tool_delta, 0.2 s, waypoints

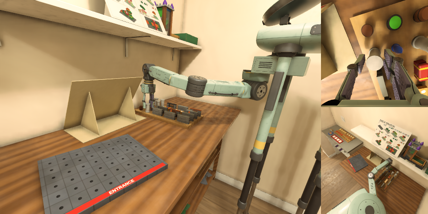R -73 288 995, -1 100 0, 78 0 63, 44. Base. Camera 355, 2 28 96, 100 -6 0

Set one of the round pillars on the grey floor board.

R500500500499499499460 B500500500
